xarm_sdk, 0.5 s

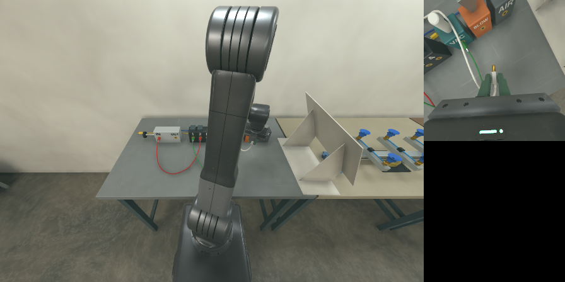R 452 -221 166, 24 -12 -96, -45 -89 0, 16. Base. Head 0 45. Camera -89 0 707, 71 0 -70, 0 -100 0
arm.set_servo_cartesian([451.6, -220.7, 166.4, -179.8, -15.8, -26.8])
arm.set_gripper_position(121)
base.move(0.0, 0.0, 0.0)
head.move(0.0, 44.8)

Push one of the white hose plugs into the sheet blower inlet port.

arm.set_servo_cartesian([520.0, -258.3, 81.9, -179.9, -15.0, -6.4])
arm.set_gripper_position(4)
